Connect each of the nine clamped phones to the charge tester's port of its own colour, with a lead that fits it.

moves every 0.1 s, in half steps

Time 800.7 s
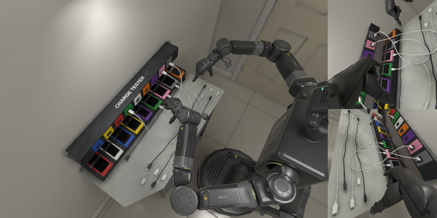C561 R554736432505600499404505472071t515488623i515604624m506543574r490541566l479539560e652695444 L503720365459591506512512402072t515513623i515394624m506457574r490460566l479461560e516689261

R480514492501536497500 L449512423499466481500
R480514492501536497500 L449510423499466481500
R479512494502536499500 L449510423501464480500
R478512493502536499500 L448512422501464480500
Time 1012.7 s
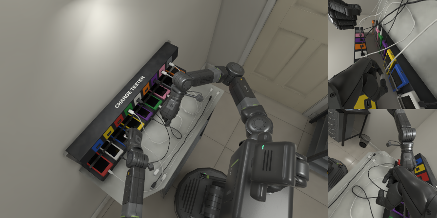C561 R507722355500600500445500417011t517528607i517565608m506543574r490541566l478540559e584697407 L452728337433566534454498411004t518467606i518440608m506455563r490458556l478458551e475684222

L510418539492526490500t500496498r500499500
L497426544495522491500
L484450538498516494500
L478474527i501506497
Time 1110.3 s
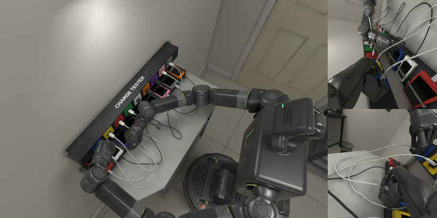C561 R460749330497597477433481429000t517539606i520553609m506545563r490543556l478542551e547717389 L428716316445574539443500418005t518467606i518440608m506455563r490457556l478458551e499699238

L498496505
hold
hold
L501498502
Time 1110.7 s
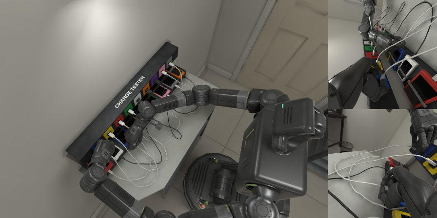C561 R460749330497597477433481429000t517539606i520553609m506545563r490543556l478542551e547717389 L427716316445574539443500418005t518467606i518440608m506455563r490457556l478458551e498698239

hold
hold
Lt500494497i501506498
Rt503516490i503484489m500500501r500500501l500500501 Lt501492496i502508497m500501501l501500501
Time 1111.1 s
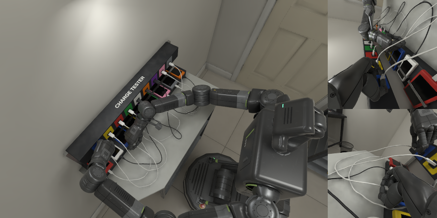C561 R460749330497597477433481429000t517539606i520553609m506545563r490543556l478542551e547717389 L427716316445574539443500418005t518467606i518440608m506455563r490457556l478458551e498698239

R499496504500498500500t505524482i505477480 Lt501486493i502513494r500500501l501501501
Rt505526480i506475478 Lt501487493
R498496507500496500500 L501498502500502500500t502486492i503513492
Rt505526479m500500499r500500499l501500499 L499498503t502483490i504516490r500500499
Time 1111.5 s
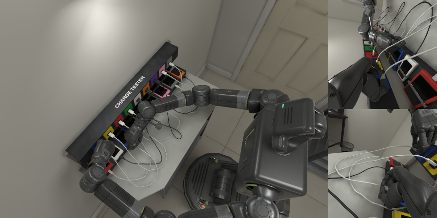C561 R460749330497597477434481427000t517540606i519554609m506545563r490543557l478542552e547717389 L427716316445574539442500418004t518467606i520440608m506456563r490457557l478459551e498698240

R496496508500496500500t505526479 L498498505500502500500t502480488i504518488m500499499l500499499
Lt502483491i502516490
R495496510498496501500 L497498503500502500500t502480488i504519488
L495500504t503478486i505521486
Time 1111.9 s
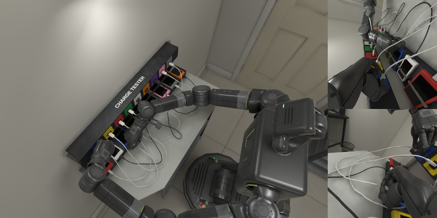C561 R460749330496597476435480427000t517540606i519554609m506545563r490543556l478542551e547717388 L427716317446574540441500419004t518467606i518440608m506455563r490457556l478458551e498698241

R494494508499496498500 L495500504500502500500t502475484i505523484
R494494508 L494500506t503473481i506525481
L493500505498502501500
L494500506
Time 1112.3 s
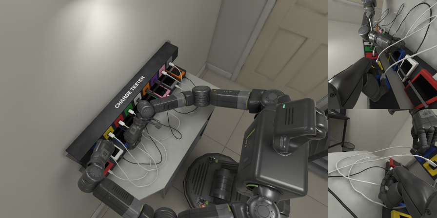C561 R460749330497597477436480426000t517540606i519554609m506545563r490543556l478542551e547717388 L427716317447574540440500420004t519466606i518440608m506455563r490457556l478458551e498698242

R495494510 L492500507
L492502507501502502500
L492502507
R495496510
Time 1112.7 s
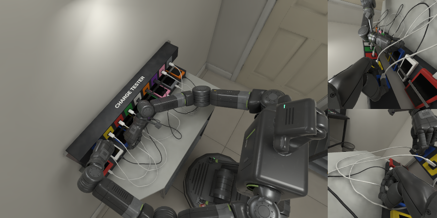C561 R459749331496597476436480426000t517540606i519554609m506545563r490543556l478542551e547717388 L426716317447574541439500421004t519466606i518440608m506455563r490457556l478458551e498697243

L490502508
R494496508
hold
hold
Lt501474482
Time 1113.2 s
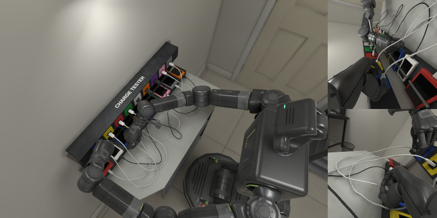C561 R459749331496597476436479426000t517540606i519554609m506545563r490543556l478542551e546717388 L426716317447574541439500421004t520466606i518440608m506455563r490457556l478458551e498697243

hold
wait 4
L490500508500500500500
hold
L489500506500502500500
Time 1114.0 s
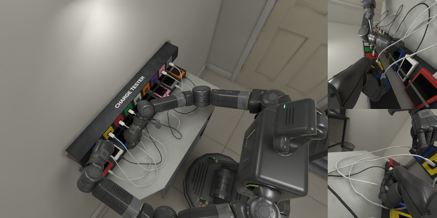C561 R459749331496597476436479426000t517540606i519554609m506545563r490543556l478542551e547717388 L426716317447574541438500421004t520466606i518440608m506455563r490457556l478458551e498697243

hold
hold
L490500508500500500500
hold
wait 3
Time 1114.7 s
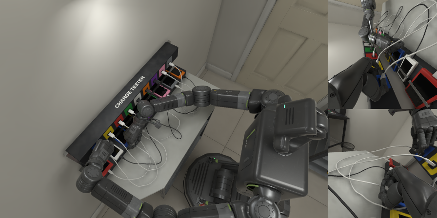C561 R459749331496597476436479426000t517540606i519554609m506545563r490543556l478542551e546717388 L426716317448574542437500422004t520466606i518440608m506455563r490457556l478458551e497696244

R496496508 L491502510499498503500
L491502510497496503500
L493502511
L494500508496498501500
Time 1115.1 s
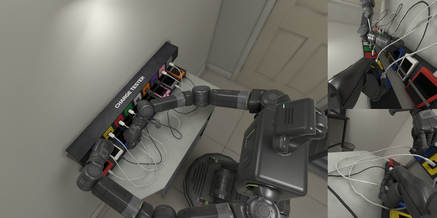C561 R459749331496597476436479426000t517540606i519554609m506545563r490543556l478542551e547717388 L426716318446574540439498421004t520466606i518440608m506455563r490457556l478458551e497696244

hold
hold
L496500506500502500500
hold
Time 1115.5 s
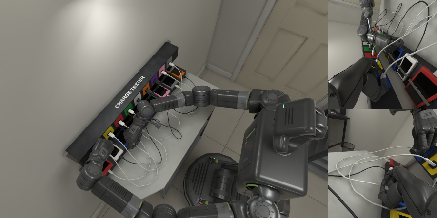C561 R459749331496597476436480426000t517540606i519554609m506545563r490543556l478542551e546717388 L425716318446574540438497422004t519466606i518440608m506455563r490457556l478458551e497696245

L497498503
hold
L497500503
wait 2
R493494511 L495498504
R491494512 L493498505
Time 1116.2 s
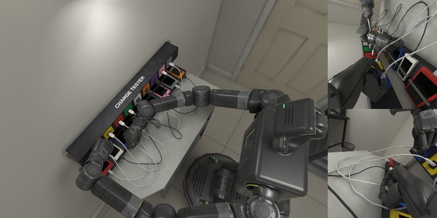C561 R459749331497597476436480426000t517540606i519554609m506545563r490543556l478542551e546716387 L425716318447575540438498422004t519466606i518440608m506455563r490457556l478458551e497696245

R488494513 L491498505500502500500t500474482i506526480
R486494514 L489498506
hold
R486494515 L488498508
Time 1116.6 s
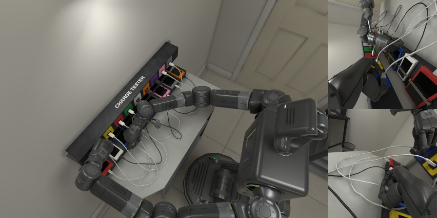C561 R459749331497597476436480426000t517540606i519553609m506545563r490543556l478542551e546716387 L425716318447575541437498422004t519466607i518440608m506455563r490457556l478458551e497695247

hold
L489500510
L489504510
L489504510500498500500
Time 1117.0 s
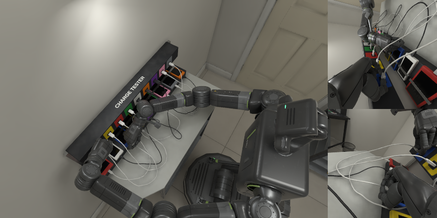C561 R459749331497597476436480426000t517540606i519553609m506545563r490543556l478542551e546716387 L425715318447574541437498422004t518466606i518440608m506455563r490457556l478458551e497694248

hold
hold
L491506510
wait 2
L491506512500498500500
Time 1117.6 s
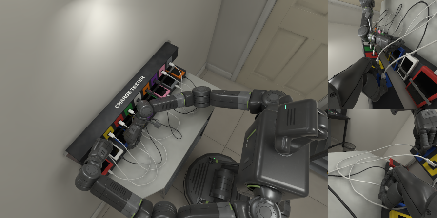C561 R459749331497597476436480426000t517540606i519553609m506545563r490543556l478542551e546716386 L425715318447574541437498422004t518466606i518440608m506455563r490457556l478458551e497695247

hold
L491508512
hold
hold
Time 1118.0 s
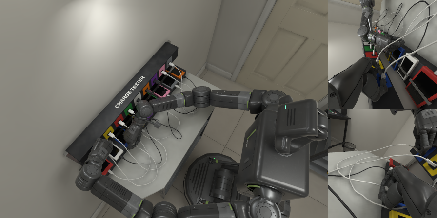C561 R459749331498597477436481425000t517540606i519553609m506545563r490543556l478542551e546716386 L425715318447574540438498421004t518466606i518440608m506455563r490457556l478458551e497695247

hold
L494504508t500483490i503517489
L498502507500500500500t500497499i501504499
L499502504t500501500i500499500
L501500504t500502500i499498500
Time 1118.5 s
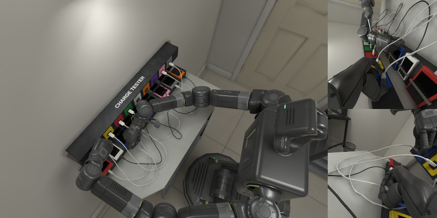C561 R459749331498597477436481425000t517540606i519553609m506545563r490543556l478542551e545715386 L425715318446574540438498421005t518467606i519440608m506455563r490457556l478458551e497696246

L501500502t500502500i499497500
L501500502t500503500i500497500
L506502498501498502500t500504500i500496500m500501503r500501502l500501502
L511504494503494501500m500502507r500501504l500501503e507514461
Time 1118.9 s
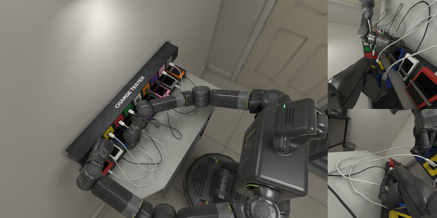C561 R459749331498597477436481425000t517540606i519553609m506545563r490543556l478542551e546715386 L426715318446574541438498421010t518470606i518436608m506455563r490457556l478458551e497696244

L515508488505492502500t499502500i499498499m500502507r500503505l501502506
L517508489505492502500m500501507r500501506l501501503
L518506491505492502500m500500505
L516504492503494503500r500499504l500500502
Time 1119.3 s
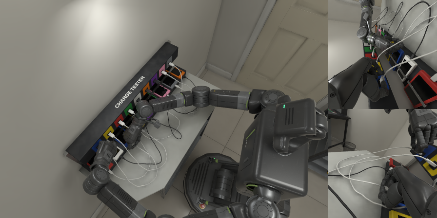C561 R459749331498597477436481425000t517540606i519553609m506545563r490543556l478542551e545716387 L429716315442571540443499418012t517472606i517434607m506457572r490459563l478460555e499700235

L509504495503496501500m500500502r500500502
Lr500500502
Ll500500502
Lr500501501
hold
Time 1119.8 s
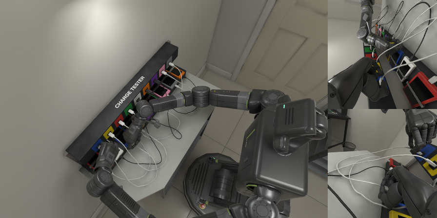C561 R459749331498597477436481425000t517540606i519553609m506545563r490543556l478542551e546716387 L430717314441571540444500417012t517472606i517434608m506457574r490460566l479461559e500702232

Ll501501501
hold
L496502506
L494502506
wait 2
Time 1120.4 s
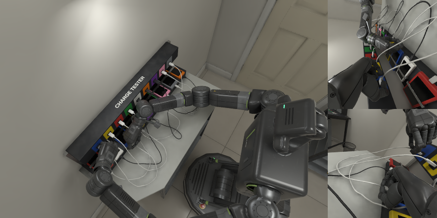C561 R459749331498597477436481425000t517540606i519553609m506545563r490543556l478542551e546716386 L430717314441571540444500417012t517472606i517434608m506457574r490460566l479461559e500702233

hold
R491496512 L497502503t500496500i500504500
R494496508500500500500e497490503 Lt500495500i500505500
R498498505e499490503
R501498504 Li500505500
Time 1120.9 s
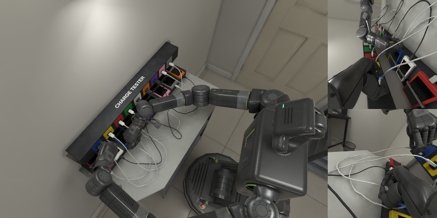C561 R459749331497597477437481425000t517540606i519553609m506545563r490543556l478542551e546715387 L429717315441571540444500417005t517468606i518438608m506457574r490460566l479461559e500702233

R501496504499500498500 Li500505500
Lt500499500
R501496502 L501498502t500498500i500503500
Lt500497500
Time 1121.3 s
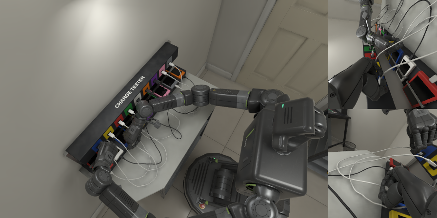C561 R459749331498597478436481425000t517540606i519553609m506545563r490543556l478542551e546715388 L429718315441571540444500417001t517466607i518443608m506457574r490460566l479461559e500702233

L498496505i500501500
L496496506t501496498i501505498m500499499r500499499l500500499
L494496506t501492495i502509495m500500497r500500497l500500497
L492496507t502486491i503514492
